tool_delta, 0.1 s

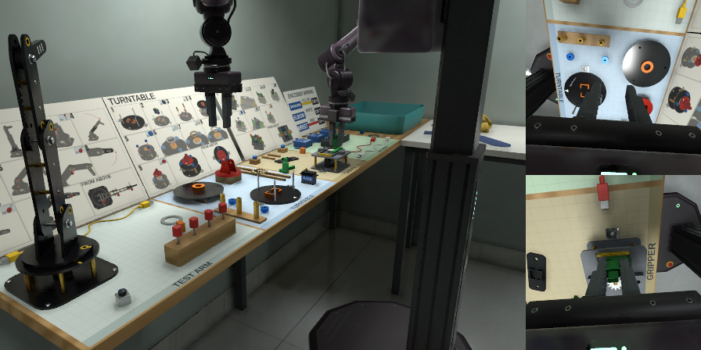R 244 308 1334, -1 100 1, 83 1 -55, 17. L -108 173 981, 1 100 0, -83 1 55, 34. Base. Camera 387, 0 30 95, 100 1 0

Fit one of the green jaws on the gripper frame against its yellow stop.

R501500503500500500483 L500500500 B500500500
